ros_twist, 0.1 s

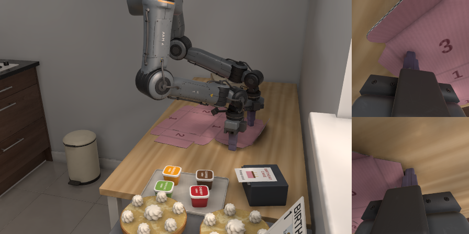R 280 -94 13, -2 -5 -100, -46 -89 5, 0. L 397 132 14, 0 0 -100, -95 -31 0, 0. Base. Camera 71 -1261 648, -1 92 -39, 100 0 -2

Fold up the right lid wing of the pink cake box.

right_twist: {linear: {x: 0.023, y: 0.037, z: 0.079}, angular: {x: 0.00, y: 0.00, z: 0.00}}
right_gripper: {position: 0.000}
left_twist: {linear: {x: 0.000, y: 0.000, z: 0.000}, angular: {x: 0.00, y: 0.00, z: 0.00}}
left_gripper: {position: 0.000}
cmd_vel: {linear: {x: 0.000, y: 0.000}, angular: {z: 0.00}}
